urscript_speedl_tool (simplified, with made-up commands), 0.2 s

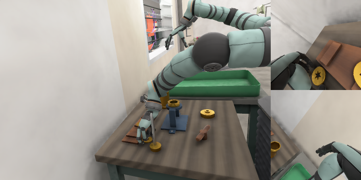R 211 97 952, 0 100 0, -96 0 30, 81, tips 13 -10 103, 18 89 104, 3 90 105. L -8 389 566, 1 100 -1, 58 0 81, 32, tips 13 -9 91, 13 -70 92, 6 -37 62. Camera 391, -4 31 95, 99 14 0

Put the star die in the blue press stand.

right: speedl(in_tool([0.000, 0.000, 0.000, 0.00, 0.00, 0.00]), a=5)
right: rq_move(0)
right: set_thumb([0.000, 0.000, 0.000])
right: set_index([0.000, 0.000, 0.000])
right: set_middle([0.000, 0.000, 0.000])
left: speedl(in_tool([0.001, 0.002, 0.031, 0.00, 0.00, 0.00]), a=5)
left: rq_move(154)
left: set_thumb([0.000, 0.000, 0.000])
left: set_index([0.000, 0.000, 0.000])
left: set_middle([0.000, 0.000, 0.000])
